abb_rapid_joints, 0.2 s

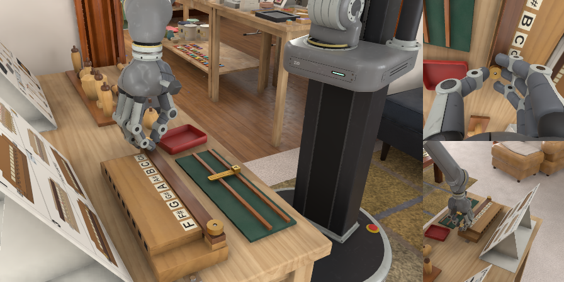R joints 7 33 -4 101 -8 47 -21, 648 -100 77, 7 0 -100, 99 -8 7, 20, tips 0 -20 175, 30 11 175, 0 24 179, -30 11 175. Torso joints 719. Camera 1087 528 476, -63 -62 -48, -71 71 1
MoveAbsJ [7.5,33.5,-3.6,100.8,-8.3,47.5,-20.9], vmax, fine, tool0;
g_MoveTo 20.4;
Set_thumb [0.0,-19.6,175.3];
Set_index [30.3,11.5,175.4];
Set_middle [0.0,24.2,178.8];
Set_ring [-30.3,11.4,175.4];
Set_torso [719.3];

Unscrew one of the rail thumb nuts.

MoveAbsJ [14.4,34.1,4.2,99.7,-12.7,48.8,-45.0], vmax, fine, tool0;
g_MoveTo 5.1;
Set_thumb [0.0,-6.4,170.1];
Set_index [30.3,11.3,175.6];
Set_middle [0.0,9.4,174.8];
Set_ring [-30.3,11.2,175.5];
